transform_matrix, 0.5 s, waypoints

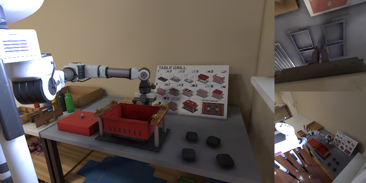R 754 -60 32, 0 0 -100, 27 -96 0, 8. Base. Camera 34 -621 423, 73 63 -28, 64 -77 -6
matrix: 0.963 0.268 -0.003 0.754 0.268 -0.963 -0.004 -0.060 -0.004 0.003 -1.000 0.032; gripper: 0.008
base: 0.000 0.000 0.000

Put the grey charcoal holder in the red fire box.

matrix: 0.963 0.268 -0.003 0.754 0.268 -0.963 -0.004 -0.060 -0.004 0.003 -1.000 0.062; gripper: 0.000
